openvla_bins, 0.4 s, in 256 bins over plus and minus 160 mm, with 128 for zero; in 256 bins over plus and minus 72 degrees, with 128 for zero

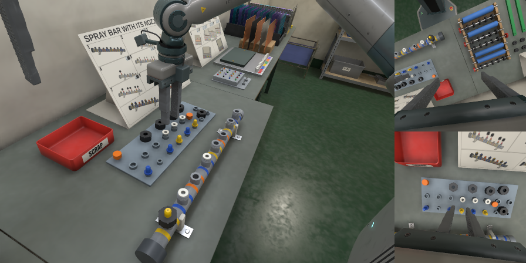R -77 -43 642, -9 79 61, 53 -48 70, 34. L -272 -49 264, -10 78 61, -63 43 -65, 128. Base. Camera 470, 10 -78 -61

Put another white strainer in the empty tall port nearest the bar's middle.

121 139 145 128 128 128 67 128 128 128 128 128 128 255 128 128 128
